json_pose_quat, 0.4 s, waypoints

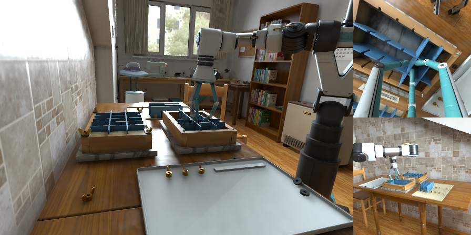R 443 -464 80, 3 -1 -100, 72 70 1, 18, tips 0 -15 199, 13 7 198, -14 8 199. Base. Camera 1143 -177 288, -85 -47 -26, -49 87 5
{"arm": {"position": [0.443, -0.464, 0.080], "rotation": [0.018, 0.390, 0.921, 0.000], "gripper": 0.018, "thumb": [0.000, -0.015, 0.199], "index": [0.013, 0.007, 0.198], "middle": [-0.014, 0.008, 0.199]}, "base": [0.000, 0.000, 0.000]}

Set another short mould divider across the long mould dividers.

{"arm": {"position": [0.444, -0.462, 0.110], "rotation": [0.018, 0.389, 0.921, -0.001], "gripper": 0.027, "thumb": [0.000, -0.015, 0.200], "index": [0.020, 0.009, 0.200], "middle": [-0.021, 0.010, 0.200]}}
